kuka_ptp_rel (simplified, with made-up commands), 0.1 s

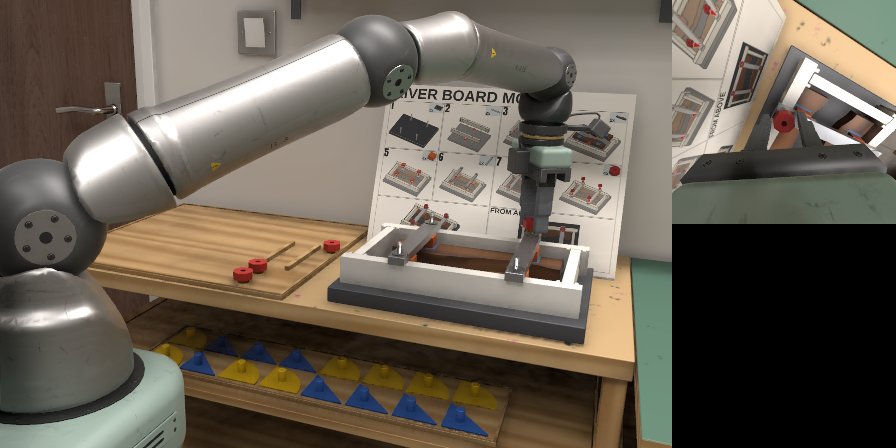R joints 43 63 29 40 -26 81 -145, 634 -390 100, 0 0 -100, -86 -51 0, 38. Torso joints 473. Base. Camera -430 -472 375, 90 35 -27, 36 -93 2

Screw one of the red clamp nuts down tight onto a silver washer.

PTP_REL {A1 0.07, A2 -0.15, A3 0.02, A4 0.30, A5 0.01, A6 -0.12, A7 -0.04}
GRIP(0.0)
